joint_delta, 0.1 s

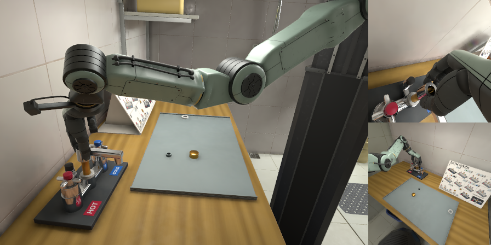R joints 23 54 49 -37 -96 73, 699 -390 134, -5 1 -100, -22 -98 0, 25, tips 19 33 148, 30 78 150, 6 77 150, -14 51 67. Torso joints 640. Base. Camera 896 143 456, -67 -62 -41, -69 72 5

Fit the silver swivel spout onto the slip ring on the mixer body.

R500501493501504503485t504541483i497478492m500479490r500500500 B500500500
